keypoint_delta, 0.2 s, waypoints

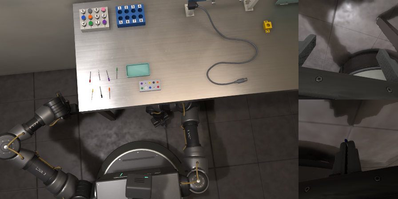R 116 1677 105, 27 86 -43, 85 -1 52, 1. L -403 1357 151, 1 100 -7, 98 0 19, 110. Camera 1744, 1 99 17, 100 -1 0

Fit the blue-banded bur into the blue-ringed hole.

R546467474476518530484519535 L500500500500500500500500500
